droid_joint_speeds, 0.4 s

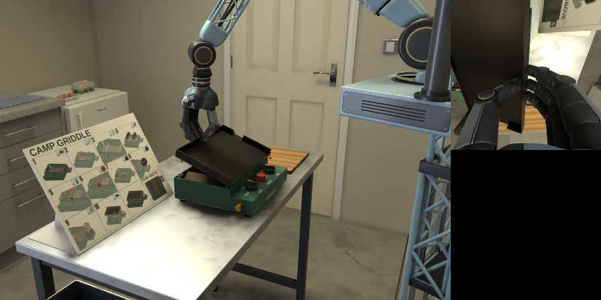R joints -18 46 20 106 -31 31 39, 618 358 181, 5 0 -100, 94 33 5, 0, tips 0 -15 176, 30 7 177, 0 7 177, -30 7 177. Torso joints 701. Base. Camera -452 1228 611, 70 -64 -33, -68 -74 -1

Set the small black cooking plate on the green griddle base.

[0.06, 0.25, 0.08, -0.26, 0.03, 0.23, -0.11, 1.00, 0.000, 0.000, 0.000, 0.000, 0.000, 0.000, 0.000, 0.000, 0.000, 0.000, 0.000, 0.000, -0.001, 0.000, 0.000, 0.000]
